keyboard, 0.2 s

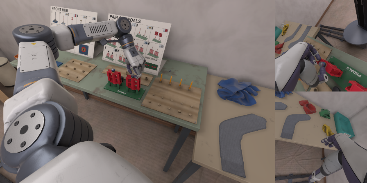R 574 281 -151, 0 100 0, 74 0 68, 96, tips 15 -12 123, 21 106 124, 4 106 125, -13 107 122, -28 104 102. L -20 424 518, 0 100 0, -61 0 80, 11, tips 18 -28 107, 17 -66 108, 6 -43 74, -10 -41 65, -22 -40 59. Base. Head 47 46. Camera 535, 0 72 70, 100 0 0

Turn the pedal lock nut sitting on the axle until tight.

L> r1 w1 q19 little 0 1 1
